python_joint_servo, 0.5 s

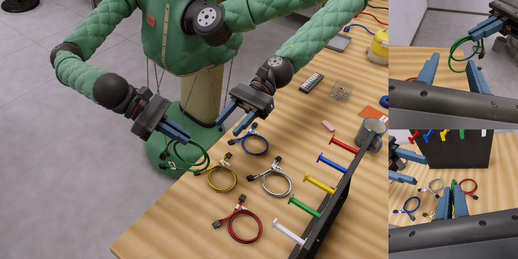R joints 82 -20 -64 68 -75 56 -35, 588 615 250, -36 83 -42, 92 40 0, 6. L joints 51 136 -60 135 11 -3 -87, 481 664 250, 95 1 -30, -2 -99 -11, 49. Torso joints 463. Camera 944 985 826, -50 -47 -73, -70 71 1
right.servo_j([1.436, -0.357, -1.124, 1.182, -1.308, 0.979, -0.606])
right.gripper.move(0.006)
left.servo_j([0.897, 2.373, -1.044, 2.348, 0.200, -0.060, -1.522])
left.gripper.move(0.049)
torso.move(0.463)

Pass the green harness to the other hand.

right.servo_j([1.438, -0.360, -1.112, 1.166, -1.235, 1.014, -0.684])
right.gripper.move(0.000)
left.servo_j([0.869, 2.378, -1.071, 2.292, 0.226, 0.105, -1.488])
left.gripper.move(0.042)
